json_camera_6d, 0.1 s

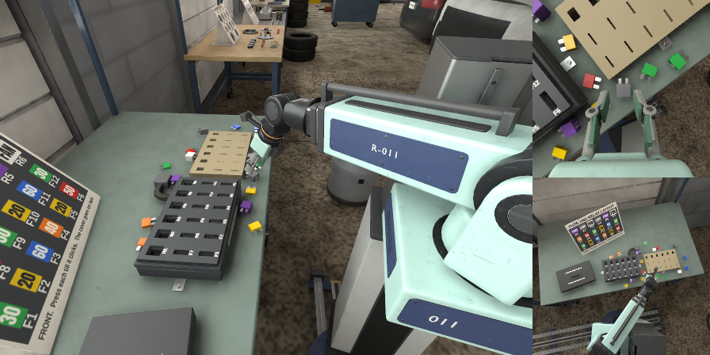R -33 -37 815, -33 55 77, 63 -48 61, 39. Base. Camera 537, 0 -79 -62
{"arm": {"position": [-0.033, -0.037, 0.815], "rotation": [-0.700, -0.688, 0.190, 0.634, -0.476, 0.610], "gripper": 0.039}, "base": [0.000, 0.000, 0.000]}

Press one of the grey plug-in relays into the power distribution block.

{"arm": {"position": [-0.032, -0.033, 0.821], "rotation": [-0.701, -0.688, 0.190, 0.633, -0.476, 0.610], "gripper": 0.039}, "base": [0.000, 0.000, 0.000]}
